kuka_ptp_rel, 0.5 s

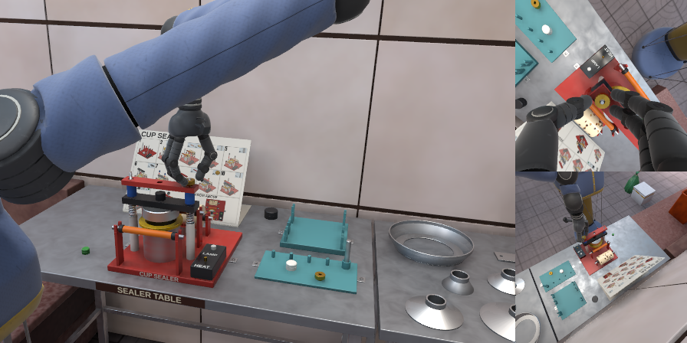R joints 133 50 -126 128 -73 20 25, 600 -295 265, 0 0 -100, -73 68 0, 30, tips 0 -27 176, 15 26 178, -15 26 179. Torso joints 611. Base. Camera -452 -700 659, 93 20 -32, 22 -97 4

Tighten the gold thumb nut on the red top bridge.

PTP_REL {A1 1.40, A2 -0.98, A3 -2.15, A4 0.01, A5 1.72, A6 0.45, A7 -52.26}
GRIP(29.8)
